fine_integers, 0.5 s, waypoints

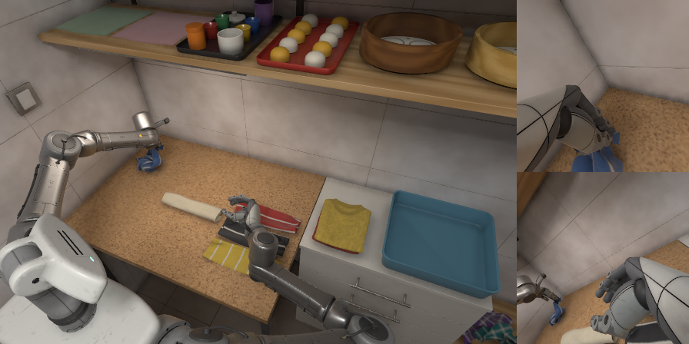R 554 -27 990, 11 95 -29, 99 -12 0, 29, tips 15 28 134, 26 73 136, 7 73 135, -11 43 71. L 825 507 903, 11 -6 -99, -53 -85 -1, 0, tips 17 -44 134, 26 -55 136, 6 -59 133, -11 -47 60. Base. Camera -13 -437 1806, 64 33 -69, 41 -91 -5
55375,-2662,99038,-15281,-13496,-11254,2938,1479,2778,13443,2552,7330,13565,680,7342,13517,-1098,4332,7110,82508,50715,90333,29889,-8597,1921,0,1747,-4408,13413,2633,-5527,13607,634,-5945,13299,-1066,-4683,6041,0,0,0

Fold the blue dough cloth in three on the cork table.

55334,-2732,99062,-15288,-13498,-11254,2934,1442,2701,13452,2587,7332,13591,669,7429,13542,-1067,4355,7075,77536,49583,96333,29699,-9082,1587,0,1955,-6097,12799,2263,-4370,13223,623,-5710,13195,-1065,-4690,6041,61,18,0
